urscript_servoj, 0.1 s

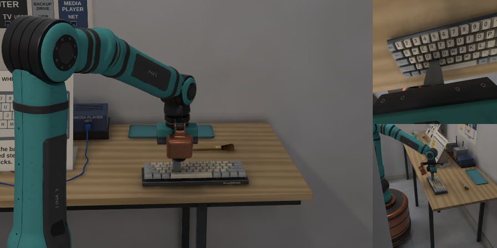R joints -13 -1 117 0 64 145, 599 127 808, 0 0 -100, 75 -67 0, 0. Base. Camera -563 -982 1486, 69 64 -33, 68 -73 1
servoj([-0.2311, -0.0110, 2.0382, -0.0002, 1.1156, 2.5312])
rq_move(255)
set_base([0.000, 0.000, 0.0000])

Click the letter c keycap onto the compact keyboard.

servoj([-0.2303, -0.0064, 2.0472, -0.0002, 1.1017, 2.5305])
set_base([0.000, 0.000, 0.0001])
